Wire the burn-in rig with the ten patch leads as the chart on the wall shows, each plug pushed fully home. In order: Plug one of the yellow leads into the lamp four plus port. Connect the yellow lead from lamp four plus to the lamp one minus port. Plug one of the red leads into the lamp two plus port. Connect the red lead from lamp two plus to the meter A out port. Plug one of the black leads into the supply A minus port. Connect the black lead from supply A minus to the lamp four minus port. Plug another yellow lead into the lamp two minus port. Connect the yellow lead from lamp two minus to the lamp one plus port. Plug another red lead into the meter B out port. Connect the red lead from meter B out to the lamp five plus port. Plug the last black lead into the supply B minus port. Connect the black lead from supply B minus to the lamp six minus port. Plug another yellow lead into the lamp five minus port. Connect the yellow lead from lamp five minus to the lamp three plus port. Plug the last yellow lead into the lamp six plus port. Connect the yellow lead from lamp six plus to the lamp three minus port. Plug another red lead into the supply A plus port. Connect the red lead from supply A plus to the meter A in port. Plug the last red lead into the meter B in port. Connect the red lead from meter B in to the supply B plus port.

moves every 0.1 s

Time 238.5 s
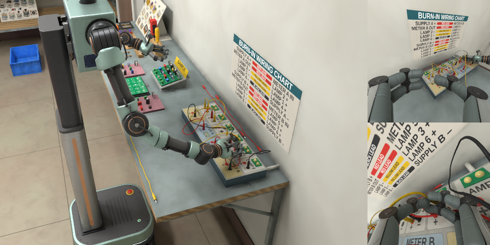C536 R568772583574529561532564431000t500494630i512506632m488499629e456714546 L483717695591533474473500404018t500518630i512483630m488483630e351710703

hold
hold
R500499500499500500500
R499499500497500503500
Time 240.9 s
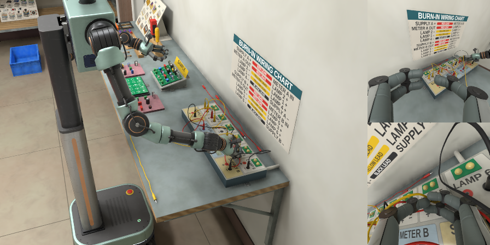C536 R568776582563558551518554418000t500493630i512505631m488497629e457713545 L482717695591533474473500404018t500518630i512483630m488483630e351710703

R498510497499500501500t500513491i500488493m500494496
R497513496t500515489i500487492m500493495
R498514497t500516488i500485491m500492494
R498514497t500517487m500492493
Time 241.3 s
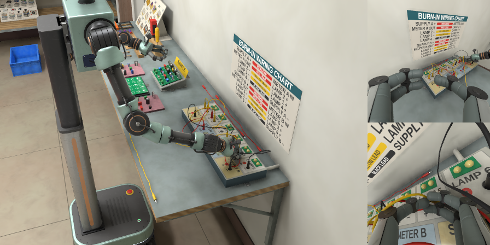C536 R567778582563558551518553417000t500493630i512505631m488497629e458713546 L482717695591533474473500404018t500518630i512483630m488483630e351710703

R498512497
R498512497
hold
hold
R499505498500500501500
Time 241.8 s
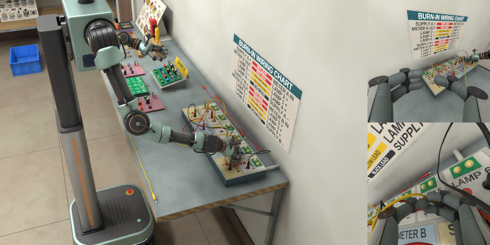C536 R568778582564558551518553417000t500492630i512505631m488497628e458713546 L482717695591533474473500404018t500518630i512483630m488483630e351710703

R499499500500500500500t500517488m500493494
R500498500t500511492i500492494m500499497
Rt500499498i500503498m500511501
R499498499t500490501i500511500m500515501
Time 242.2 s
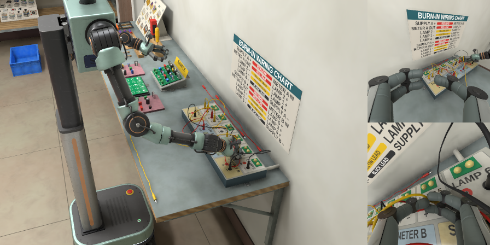C536 R568778582563558551518554417000t500492629i512507630m488501628e457714546 L483717694591533474473500404018t500518630i512483630m488483630e351711703

Rt500488501i500512500
Rt500488502i500511501m500513502
Rt500495499i500505500
Rt500500499i500501500
